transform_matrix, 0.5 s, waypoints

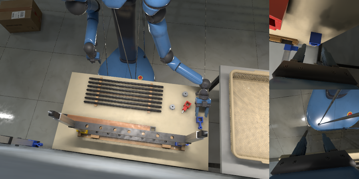R 140 -210 632, -7 0 -100, -8 100 1, 54. L 478 622 666, 81 8 -58, -10 100 0, 55. Base. Camera 820 217 2010, -33 -6 -94, -13 99 -2
right matrix: -0.994 -0.082 -0.067 0.140 -0.082 0.997 0.000 -0.210 0.066 0.005 -0.998 0.632; gripper: 0.054
left matrix: -0.572 -0.098 0.814 0.478 -0.058 0.995 0.078 0.622 -0.818 -0.002 -0.575 0.666; gripper: 0.055
base: 0.000 0.000 0.000

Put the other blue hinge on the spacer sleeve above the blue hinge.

right matrix: -0.994 -0.082 -0.067 0.140 -0.082 0.997 0.000 -0.210 0.067 0.005 -0.998 0.632
left matrix: -0.567 -0.107 0.817 0.501 -0.060 0.994 0.089 0.625 -0.821 0.002 -0.570 0.628
